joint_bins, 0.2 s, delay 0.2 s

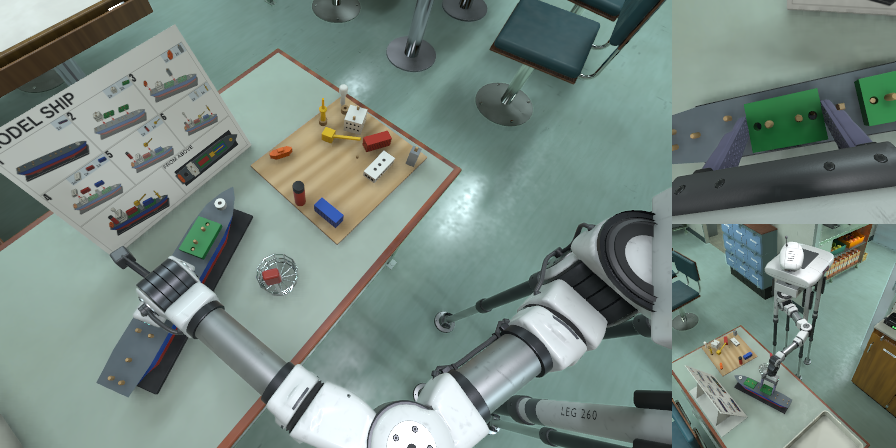R joints -61 93 94 76 96 59 -19, 910 249 960, 49 2 -87, 3 -100 0, 84. Torso joints 673. Base. Camera 556 268 1625, 13 -40 -91, -92 -38 3

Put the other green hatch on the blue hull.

130 128 128 126 128 128 128 170 128 128 128 128
